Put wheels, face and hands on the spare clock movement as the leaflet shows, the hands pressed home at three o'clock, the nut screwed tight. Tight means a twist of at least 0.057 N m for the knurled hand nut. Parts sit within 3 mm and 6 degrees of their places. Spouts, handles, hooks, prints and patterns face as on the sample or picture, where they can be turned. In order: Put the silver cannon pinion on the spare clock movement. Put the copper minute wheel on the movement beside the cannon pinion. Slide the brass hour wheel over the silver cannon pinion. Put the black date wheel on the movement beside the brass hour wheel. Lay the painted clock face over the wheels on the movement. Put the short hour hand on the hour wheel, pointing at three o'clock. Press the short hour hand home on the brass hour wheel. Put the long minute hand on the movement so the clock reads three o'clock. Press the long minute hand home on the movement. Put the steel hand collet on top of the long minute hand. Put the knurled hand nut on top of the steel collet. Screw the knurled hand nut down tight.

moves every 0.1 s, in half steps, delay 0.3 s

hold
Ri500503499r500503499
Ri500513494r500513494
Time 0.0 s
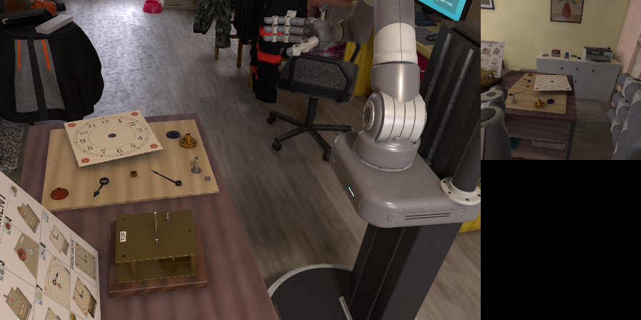C536 R539631596406507466466499594152t500408676i530590678m500590678r470590678e596558548

Ri500520490r500520490
Ri500527483r500527483
Ri500521485r500521485
Ri500514489r500514489
Ri500507494r500507494
hold
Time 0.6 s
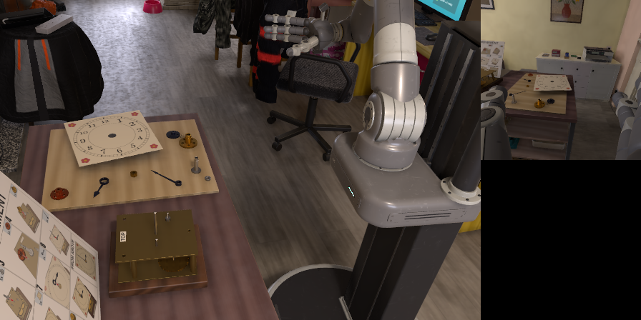C536 R539631596406507466466499594152t500407676i530614665m500590678r470614665e596558548

Rt500501500m500499500
R500498500t500509500m500491500
Rt500512500m500488500
R500498500t500511499m500489499
R500498500t500509499m500490499
Rt500507500m500489500
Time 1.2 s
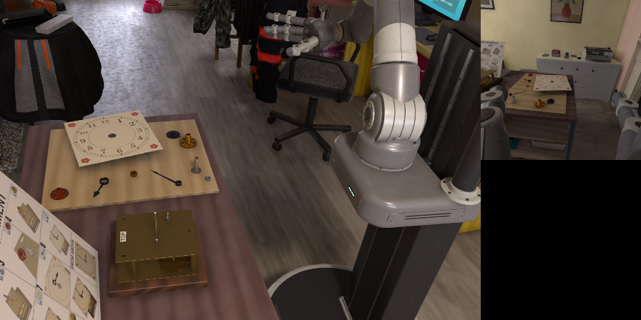C536 R539630596406507466466499594152t500410676i530624657m500587679r470624657e596558548

Rt500507500m500488500
Rt500507500m500488500
Rt500507500m500488500
Rt500508500m500488500
Rt500508499m500488500 B505500500
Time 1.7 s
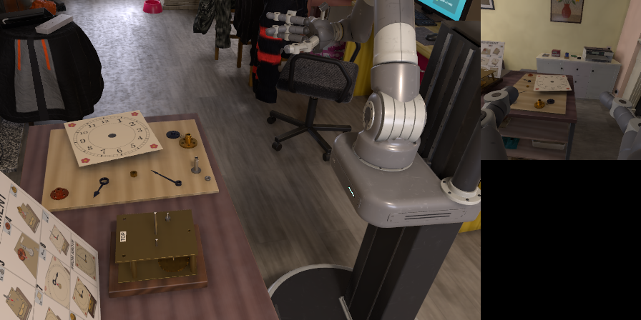C536 R539630596406507466466499594120t500425676i530625657m500568678r470625657e596558548

Rt500509500m500488497 B516500500
Rt500509500m500488492 B526500500
R493500497t500510500m500487485 B526500500
Rt500510500m500488486 B515500500
Rt500510500m500489491
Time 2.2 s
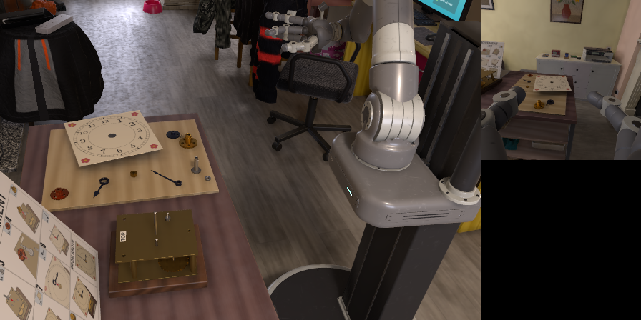C536 R537630596406507466466499594090t500436676i530625657m500549677r470625657e593558548

Rt500510495m500490496
Rt500512490
Rt500512485m500494499
Rt500513486m500496500
Rt500510491
